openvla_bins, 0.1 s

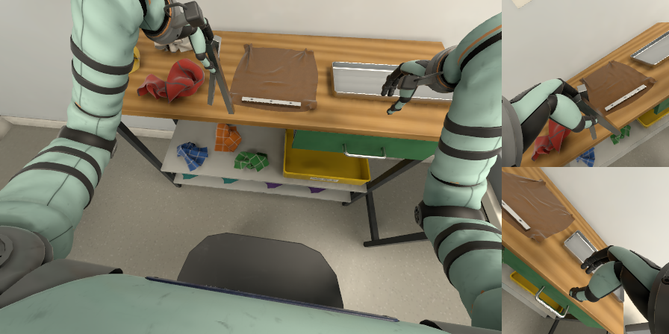R 304 -146 429, 2 43 90, 14 -89 43, 40, tips 12 14 104, 18 66 105, 3 66 105. L -75 -215 404, 33 44 83, -12 90 -42, 11, tips 12 -23 104, 12 -56 105, 5 -38 52. Base. Head 8 55. Camera 1313, -2 -43 -90

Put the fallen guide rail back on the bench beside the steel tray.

128 128 128 128 128 128 125 128 128 128 128 128 128 128 128 128 128 128 128 128 128 128 0 128 128 128 128 128 128 128 128 128 131 128 128 128 128
